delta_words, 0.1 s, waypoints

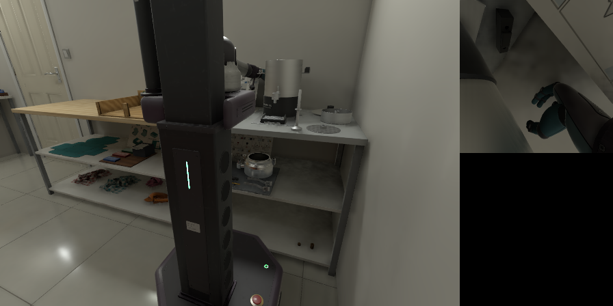R 323 63 1428, 97 -6 -24, 25 43 87, 36, tips 15 22 125, 23 72 126, 6 72 125, -10 40 66, -21 39 60. Base. Camera 1044, -1 37 93, 100 2 0

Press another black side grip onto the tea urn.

R left 2 down 45 away 4 tipaway 4 ccw 6 tipleft 2 open 1t500500500i500501500m500500500l500500499 B500500500
